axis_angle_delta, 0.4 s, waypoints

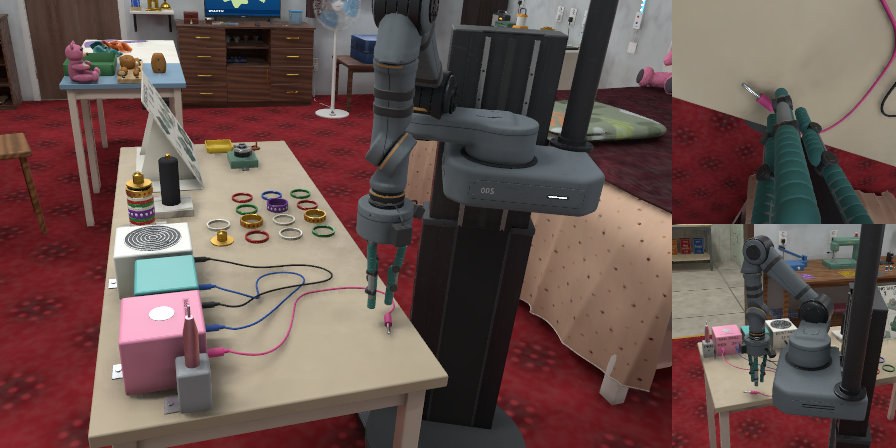R 263 -212 53, 0 0 -100, 4 -100 0, 27. Base. Camera 1216 -187 652, -90 -11 -43, -14 99 5

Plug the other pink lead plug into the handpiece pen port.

position: -0.6 2.0 -2.8; rotation: 0.00 0.01 -1.00 9.8
base: 0.0 0.0 0.0
